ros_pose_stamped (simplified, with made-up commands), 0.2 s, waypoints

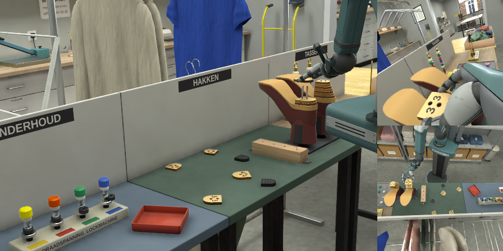R 612 -79 1074, 76 42 -50, 49 -87 0, 35, tips 16 13 124, 15 81 125, 6 44 67. Base. Camera -924 1005 1440, 89 -36 -28, -39 -92 -4
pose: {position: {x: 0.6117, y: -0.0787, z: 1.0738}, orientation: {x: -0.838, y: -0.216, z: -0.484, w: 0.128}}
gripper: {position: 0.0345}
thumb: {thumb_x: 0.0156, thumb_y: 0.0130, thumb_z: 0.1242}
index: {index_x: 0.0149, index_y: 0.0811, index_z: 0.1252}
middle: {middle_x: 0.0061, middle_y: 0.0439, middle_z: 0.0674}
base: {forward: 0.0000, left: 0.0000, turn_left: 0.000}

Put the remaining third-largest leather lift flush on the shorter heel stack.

pose: {position: {x: 0.6162, y: -0.0916, z: 1.0627}, orientation: {x: -0.840, y: -0.209, z: -0.485, w: 0.123}}
gripper: {position: 0.0200}
thumb: {thumb_x: 0.0161, thumb_y: 0.0178, thumb_z: 0.1240}
index: {index_x: 0.0153, index_y: 0.0761, index_z: 0.1250}
middle: {middle_x: 0.0061, middle_y: 0.0439, middle_z: 0.0682}
